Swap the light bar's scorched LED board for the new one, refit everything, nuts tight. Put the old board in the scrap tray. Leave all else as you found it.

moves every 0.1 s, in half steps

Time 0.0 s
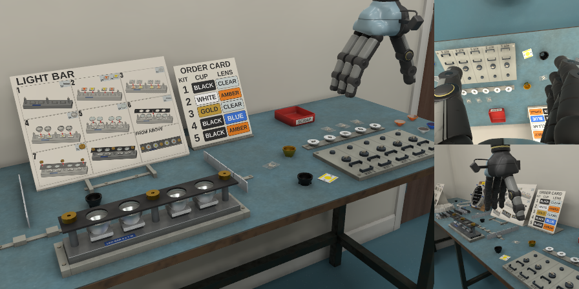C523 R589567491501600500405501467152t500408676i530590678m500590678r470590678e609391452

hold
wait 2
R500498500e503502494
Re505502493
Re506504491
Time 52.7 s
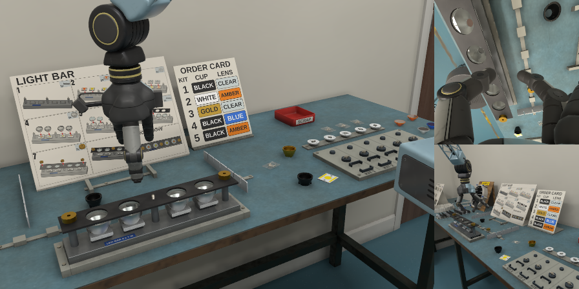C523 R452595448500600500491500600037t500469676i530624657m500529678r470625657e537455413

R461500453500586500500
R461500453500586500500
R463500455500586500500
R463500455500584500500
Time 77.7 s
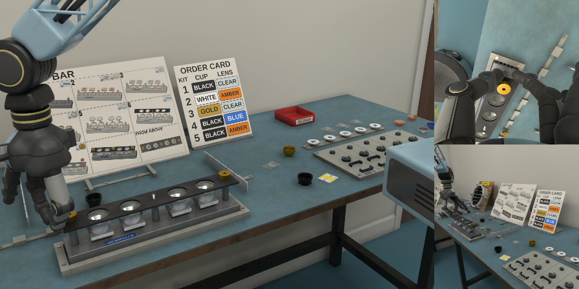C523 R421603415499600500423499564014t500483674i530619662m500521679r470618663e524469406

R547494536500438498500t500495502i500507493
Rt500493503m500498499
R517500517500496498500t500498501i500504496
R498504500
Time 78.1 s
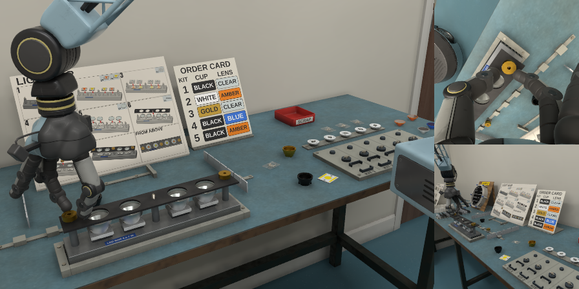C523 R430600422499600499412499548021t500476677i530620661m500521678r470624657e527467412

R482516485t500502499i500505496m500497499
R471526481i500505496m500499500
hold
Rt500504499
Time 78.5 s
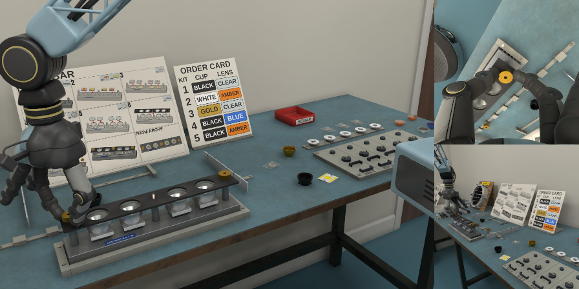C523 R426603419501600500412501548023t500475677i530624658m500521679r470624657e524471410

Rt500505499
R503500505m500496499
Rt500504499m500494498
R500500500m500494498
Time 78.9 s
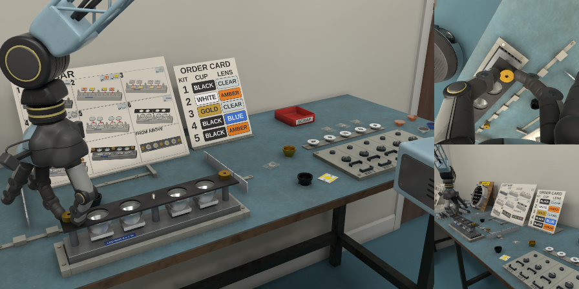C523 R426603419501600500412501548023t500477676i530624658m500523679r470624657e523472410

Rm500493498
hold
Rt500505498m500492497
hold
R500500500
R500498502t500501498m500496497
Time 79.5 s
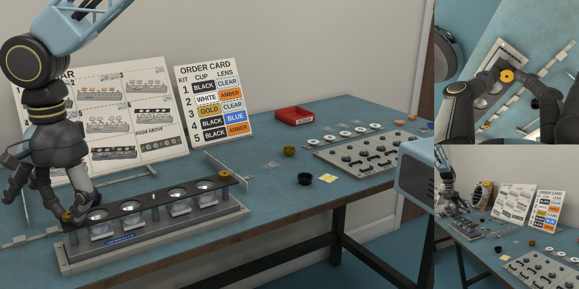C523 R426603419501600500412501548022t500477676i530624658m500522678r470624657e523472410

R502496502t500496498m500500498
Rt500494498m500502498
Rt500494499m500503499
R502498500500502502500t500495500m500504499
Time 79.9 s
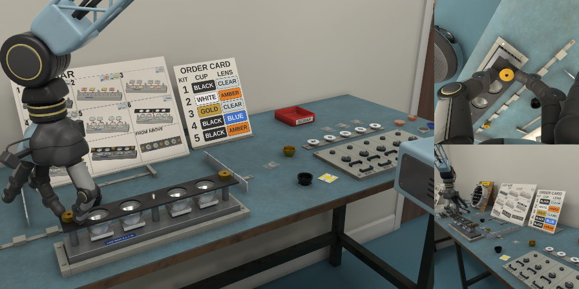C523 R426602419500600500412500548030t500471674i530624658m500524677r470624657e523472410

R500500500500506502500t500497501m500504501
R502500500500532500500
R502500500500568498500
R500500500500590498500t500500501m500501501
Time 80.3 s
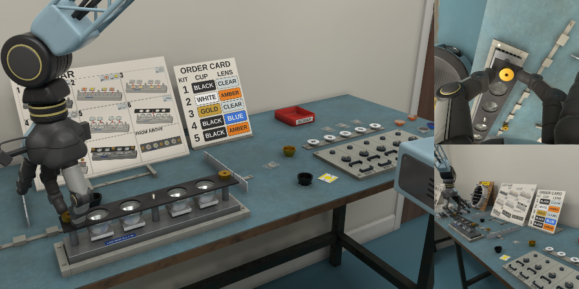C523 R426602420500600500434500575036t500469675i530624658m500528678r470624657e523471407

R500500498500594500500
R500500500500594500500
R502498500500594500500
R500500500500594500500
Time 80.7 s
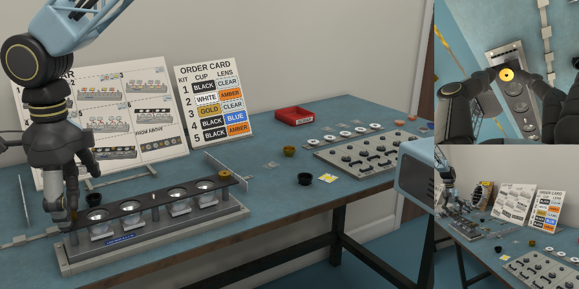C523 R426602419500600500499500600036t500469676i530624658m500529678r470624657e522471399

R500500498500594500500
R500500500500592498500
R502500500500592498500
R502500500500594500500
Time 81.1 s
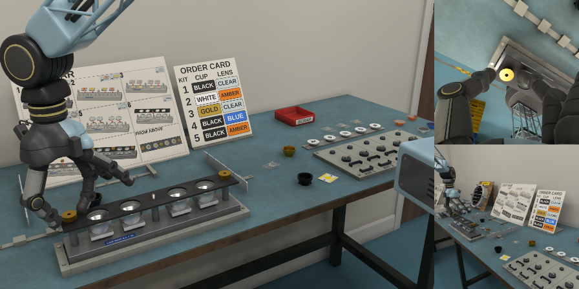C523 R426602419500600499564500577036t500469676i530624658m500529678r470624657e520473391

R500500498502594500500
R500500500502594498500
R500500500500594498500
R502500500500594500500
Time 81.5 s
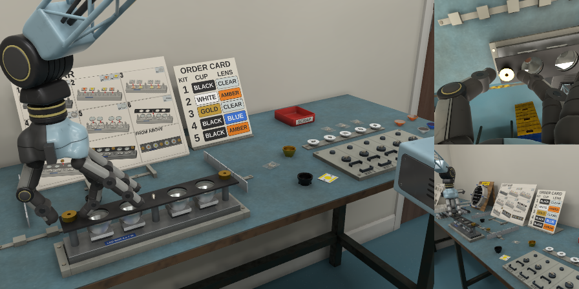C523 R426602419500600500599500516036t500469676i530624658m500529678r470624657e519475382

R502500500500592500500
R500500500500568500500
R500500502500532500500
hold
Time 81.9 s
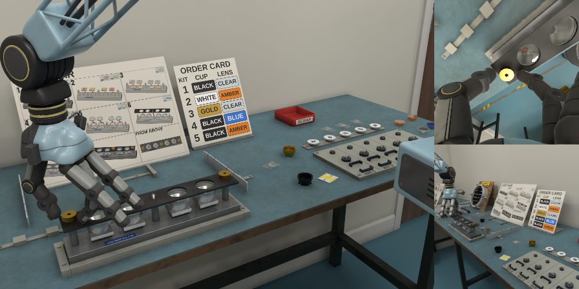C523 R426602419500600500597500475036t500469676i530624658m500529678r470624657e518477377

hold
Rt500501500i500501499
R500502500t500504500m500496500
R500504500t500505500m500495500
R502502500500498500500t500505500m500495500
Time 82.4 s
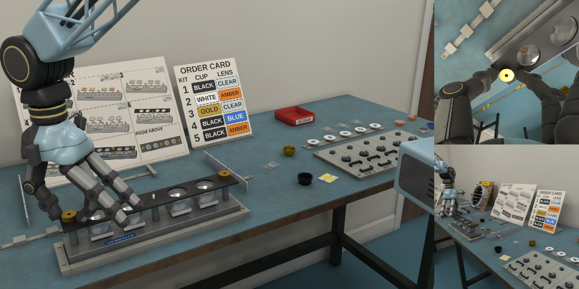C523 R426603419500600500597500476030t500473676i530623659m500526678r470624657e518477377

R502502500t500505500m500495500
Rt500505500m500495500
Rt500503499m500497499
R500502500500496500500t500507497i500499501m500490496r500496504
R502502500500488500500t500512495i500495504m500483493r500493506
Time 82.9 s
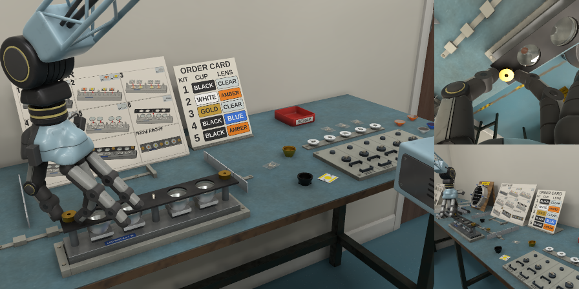C523 R426603419500600500597500477024t500475676i530623659m500522678r470624657e518477378

R502500500500458500500t500513495i500491507m500481493r500493506
R500498502500428500500t500513496i500491507r500492506
R500498502500410500500i500492506r500492506
R500498500500406502500t500512496i500492505r500492506
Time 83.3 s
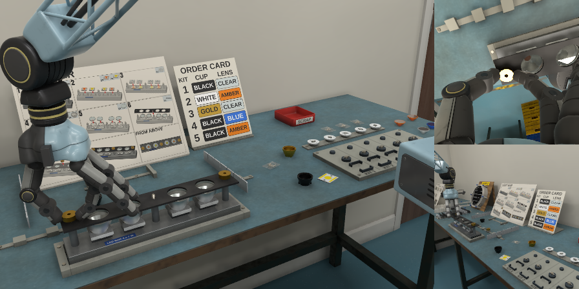C523 R426603419501600500597500524020t500477675i530613667m500520677r470615665e519475383

R500498502500404502500i500492505r500492505
R500498500500404502500i500493504r500492505
R500498500500404500500i500492504r500492505
R500498500500406500500r500492505
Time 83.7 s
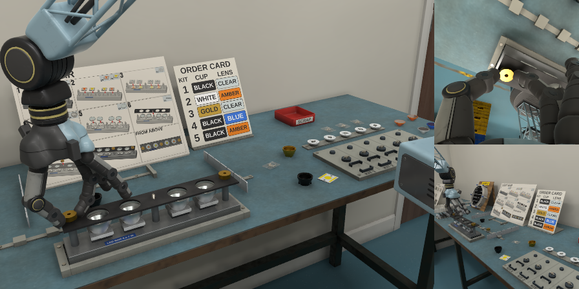C523 R427603419500600500557500582020t500477675i530604672m500520677r470605671e520473391

R498498500500406502500i500494503m500482493r500492504
R502498500500404502500i500494503
R508498501500402500500
R516500503501402496500r500496501
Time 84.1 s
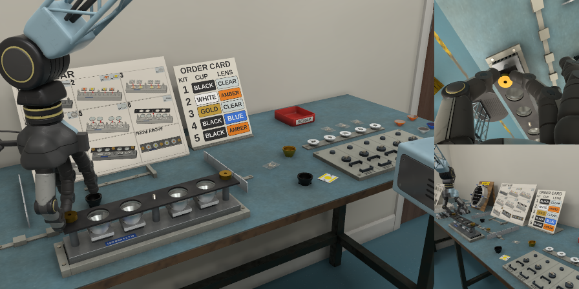C523 R423603418498600500490500599014t500476676i530596676m500513674r470597675e521472399

R523500508501402496500t500515495i500498501m500488496r500497501
R532498515501402496500
R539494525502402498500t500495502i500529481m500515507r500530481
R541492533502404498500t500492504m500515507r500525486
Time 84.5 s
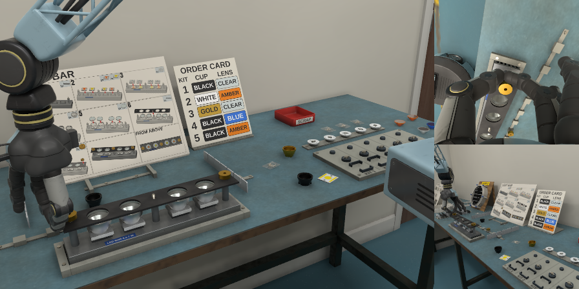C523 R421604415498600500427499569000t500486673i530600674m500506673r470600673e525468407

R543492537503438496500t500490504m500513505r500521486
Rt500493503r500509492
R507502507
R491510492498500498500t500502499
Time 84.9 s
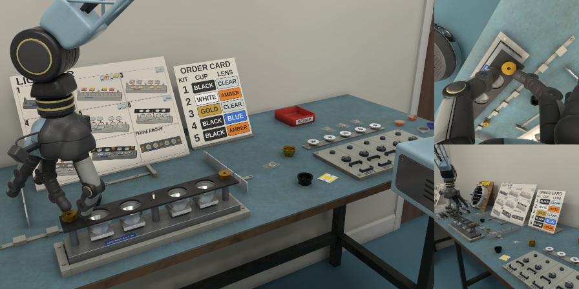C523 R430600422499600500412499547024t500474677i530624658m500521678r470623658e526468412

R476520486t500503499
R484522487t500504499
Rt500504499m500498500
Rt500505499
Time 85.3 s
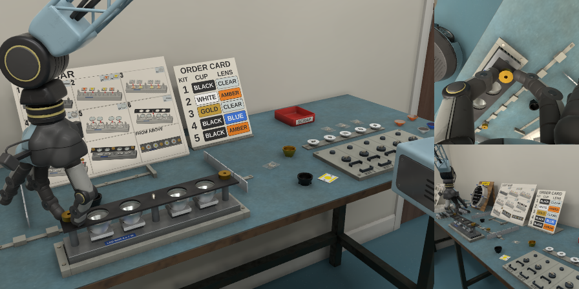C523 R426603419500600500411501546023t500475677i530624657m500522679r470624657e524471411

R502500502t500505498m500496499
R498504502m500494498
Rt500505498m500494498
R502498500m500494498
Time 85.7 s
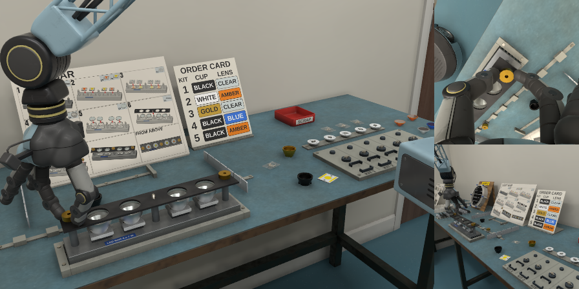C523 R426603419500600499411500546023t500476676i530624657m500522679r470624657e523472411

Rt500506498
Rm500493498
Rt500507498
Rm500492498
Rt500505499m500494498
R502498502t500501499m500497498
R501496504t500497499m500501498
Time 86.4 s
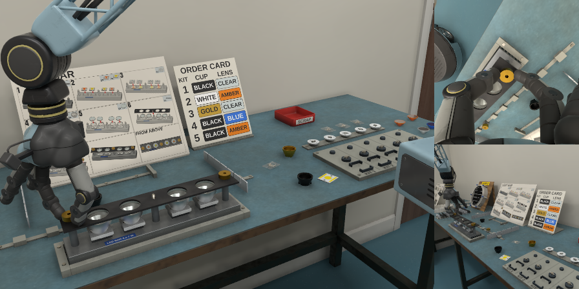C523 R426603419500600500411500546023t500476676i530624657m500523678r470624657e524472411

Rt500495499m500503498
R502496502t500495498m500504498
R502498500500502500500t500495499m500504500
R500498498500506500500t500497500m500504501
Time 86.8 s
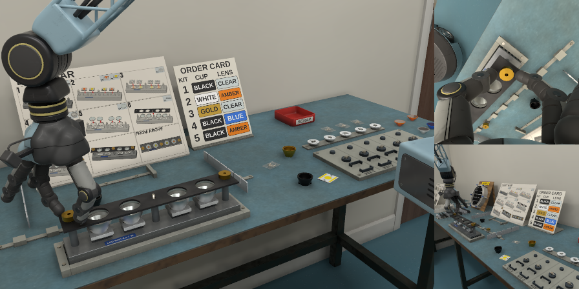C523 R426602420500600500412500547033t500471675i530624657m500526677r470624657e524471411

R500500498500534500500t500498501
R500500500500570500500
R502500500500590498500
R502498500500594498500
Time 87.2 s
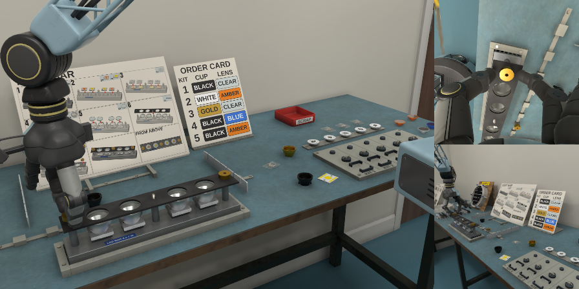C523 R427602420500600500447501585036t500469676i530624657m500528678r470625657e523471406

R500500500500596500500
R500500498500596500500
R500500498500594500500
R500500500500594498500
